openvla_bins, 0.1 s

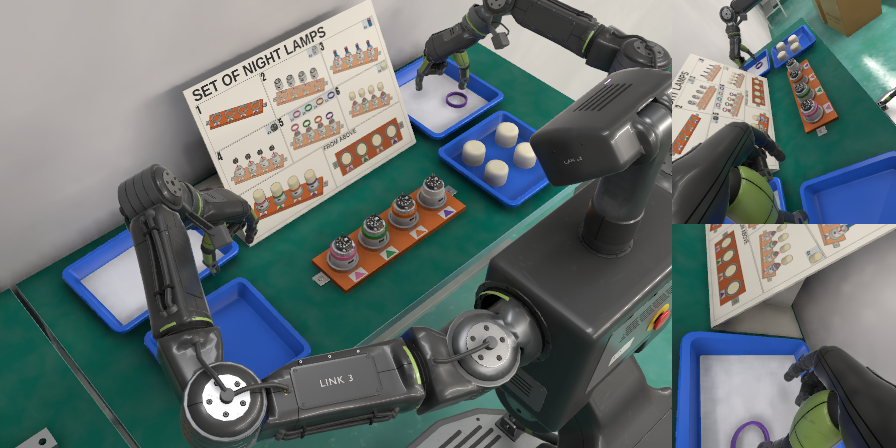R 218 -291 1679, 0 66 75, -100 3 -2, 50, tips 15 2 125, 15 91 126, 6 43 74, -10 41 66, -21 39 59. L -157 41 1217, 1 67 74, -62 58 -52, 40, tips 15 -9 124, 15 -84 125, 7 -43 74, -10 -40 66, -22 -39 59. Base. Camera 1106, 0 -67 -75

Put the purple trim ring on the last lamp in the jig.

136 128 129 128 128 128 132 128 128 128 128 128 128 128 128 128 128 128 128 128 128 128 128 128 128 128 128 128 105 128 128 128 128 128 128 128 128 128 128 128 128 128 128 128 128 128 128
